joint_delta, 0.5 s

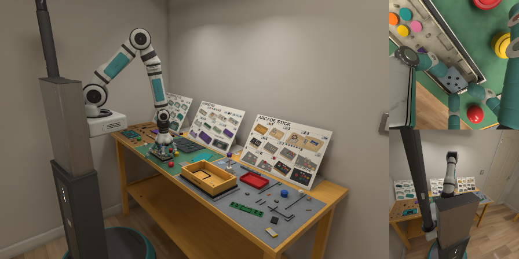R joints 31 35 135 5 9 62, 355 -169 880, 1 1 -100, -14 -99 -1, 40, tips 0 -28 132, 101 -33 138, 16 23 132, -17 23 132, -102 -33 138. Torso joints 793. Base. Camera -448 -1167 1465, 69 65 -31, 69 -73 1

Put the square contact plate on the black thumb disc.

R501508503513485485485t500503498i500500500m499498499r501499499l500500500
